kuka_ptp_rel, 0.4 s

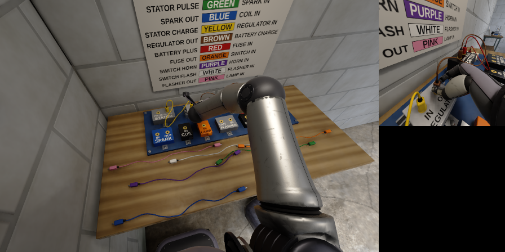R joints 110 17 22 82 46 52 13, 673 -218 69, 73 12 -67, 22 -97 7, 2, tips 14 28 104, 13 48 106, 6 38 53, -8 36 47. Torso joints 797. Base. Head -14 52. Camera 123 -20 613, 60 -15 -78, -25 -97 0

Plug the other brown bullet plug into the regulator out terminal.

PTP_REL {A1 -0.84, A2 -0.96, A3 0.40, A4 -1.20, A5 1.81, A6 1.82, A7 -0.12}
GRIP(0.0)
